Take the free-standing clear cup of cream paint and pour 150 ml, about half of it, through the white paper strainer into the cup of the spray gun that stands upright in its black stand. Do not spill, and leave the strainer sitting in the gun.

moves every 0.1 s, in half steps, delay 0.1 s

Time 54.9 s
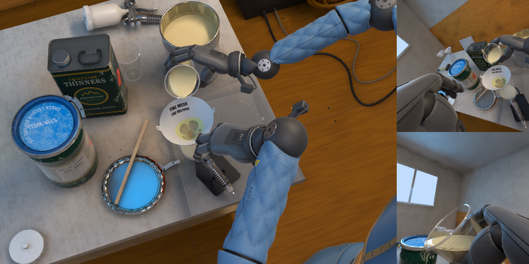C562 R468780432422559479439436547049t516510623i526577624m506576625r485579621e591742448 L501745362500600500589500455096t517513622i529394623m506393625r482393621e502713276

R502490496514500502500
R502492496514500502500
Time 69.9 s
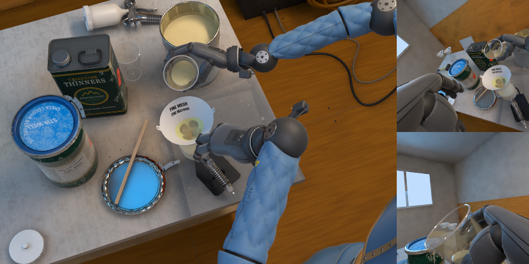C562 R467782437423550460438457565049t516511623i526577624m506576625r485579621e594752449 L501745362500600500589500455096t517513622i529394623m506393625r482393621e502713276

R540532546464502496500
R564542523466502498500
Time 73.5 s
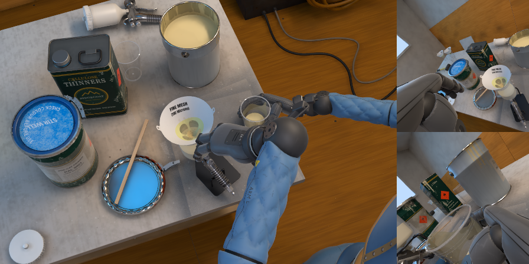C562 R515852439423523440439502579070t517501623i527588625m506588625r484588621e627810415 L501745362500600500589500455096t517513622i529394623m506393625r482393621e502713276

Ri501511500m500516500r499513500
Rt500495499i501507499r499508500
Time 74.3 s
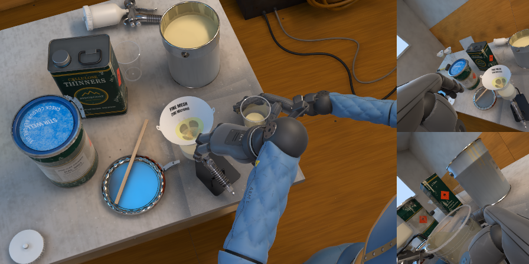C562 R517851441423523440439502579096t517487622i529605624m506607625r482607621e630810416 L501745362500600500589500455096t517513622i529394623m506393625r482393621e502713277

R568478549
R573470555i500503499
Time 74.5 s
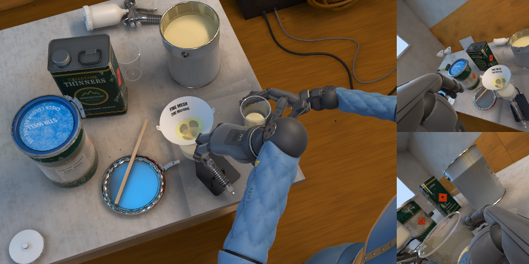C562 R524850446423523440439502579096t517487622i529603624m506607625r482607621e636808419 L501745362500600500589500455096t517513622i529394623m506393625r482393621e502713276

R571462553e556476537
R562458547e552474535
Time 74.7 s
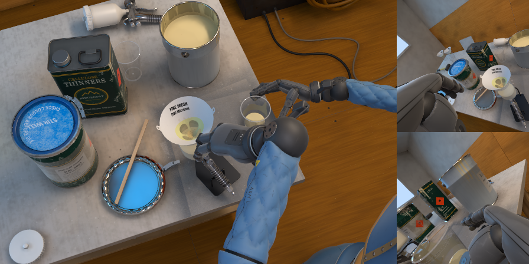C562 R531847452423523440439502579096t517487622i529604624m506607625r482607621e643806423 L501745362500600500589500455096t517513622i529394623m506393625r482393621e502713276

R552462537e542476528
R532474522
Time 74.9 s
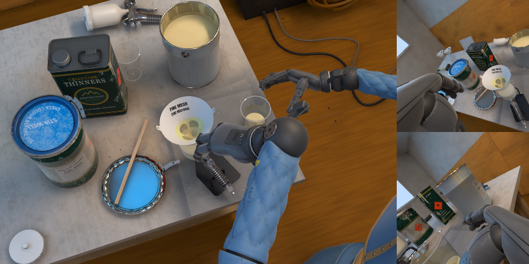C562 R538843457423523440439502579096t517487622i529606623m506607625r482607621e649803426 L501745362500600500589500455096t517513622i529394623m506393625r482393621e502713276

hold
hold
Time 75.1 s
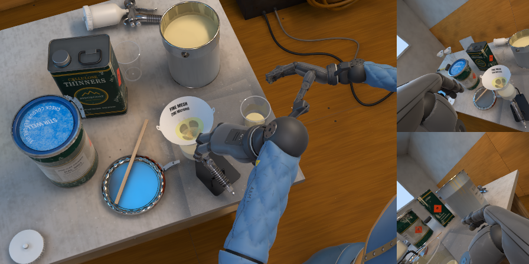C562 R541841459423523440439502579096t517487622i529606623m506607625r482607621e650802426 L501745362500600500589500455096t517513622i529394623m506393625r482393621e502713276

hold
hold
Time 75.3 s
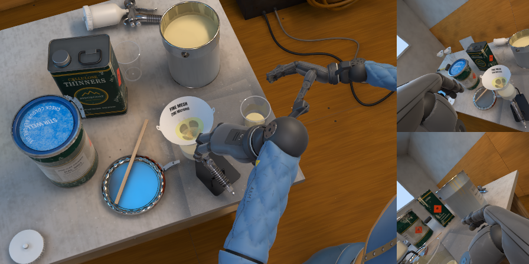C562 R540841459423523440439502579096t517487622i529606623m506607625r482607621e650802426 L501745362500600500589500455096t517513622i529394623m506393625r482393621e502713277

hold
hold
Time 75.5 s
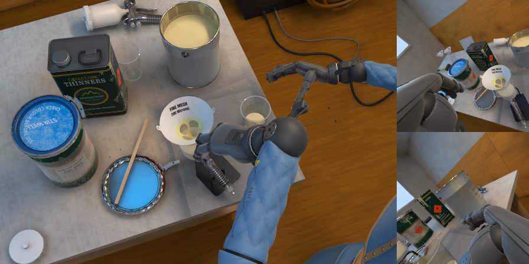C562 R540841459423523440439502579096t517487622i529606623m506607625r482607621e650802426 L501745362500600500589500455096t517513622i529394623m506393625r482393621e502713277

hold
hold
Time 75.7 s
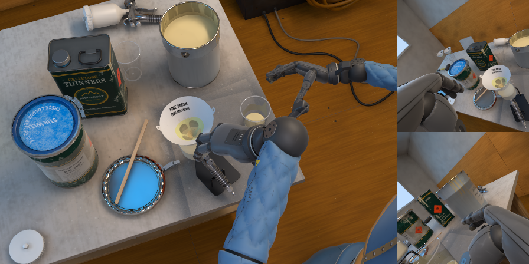C562 R540841459423523440439502579096t517487622i529606623m506607625r482607621e650802426 L501745362500600500589500455096t517513622i529394623m506393625r482393621e502713277

R502496498
hold
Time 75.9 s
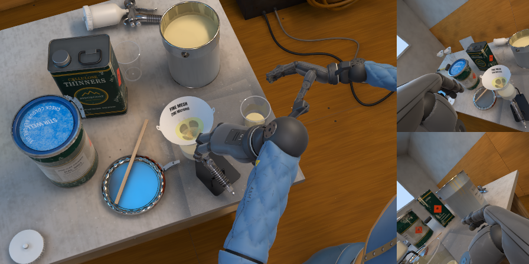C562 R540841459423523440439502579096t517487622i529606623m506607625r482607621e650802426 L501745362500600500589500455096t517513622i529394623m506393625r482393621e502713277

hold
hold
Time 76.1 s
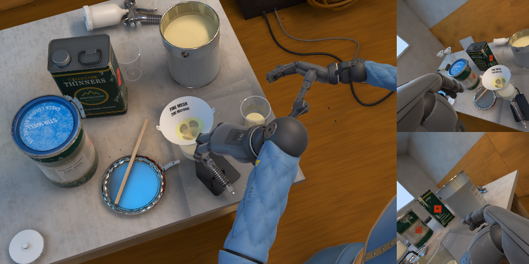C562 R541841459423523440439502579096t517487622i529606623m506607625r482607621e650802426 L501745362500600500589500455096t517513622i529394623m506393625r482393621e502713277

hold
hold
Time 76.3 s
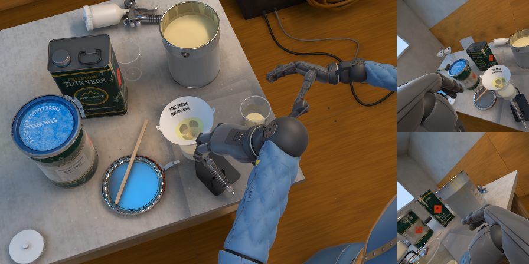C562 R541841459423523440439502579096t517487622i529606623m506607625r482607621e650802426 L501745362500600500589500455096t517513622i529394623m506393625r482393621e502713277

hold
hold
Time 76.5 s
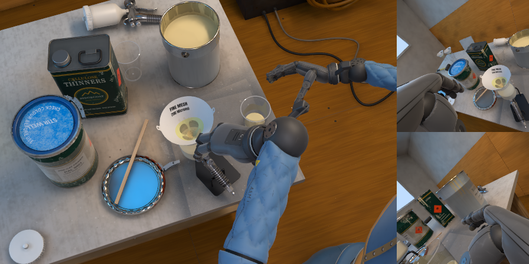C562 R541841459423523440439502579096t517487622i529606623m506607625r482607621e650802426 L501745362500600500589500455096t517513622i529394623m506393625r482393621e502713276

hold
hold
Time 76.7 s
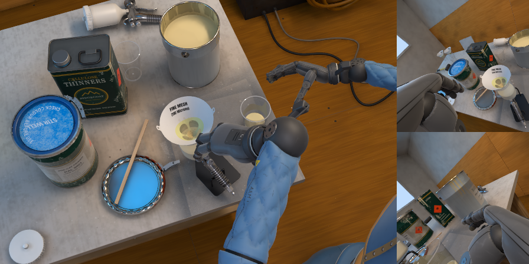C562 R541841459423523440439502579096t517487622i529606623m506607625r482607621e650802426 L501745362500600500589500455096t517513622i529394623m506393625r482393621e502713276

done
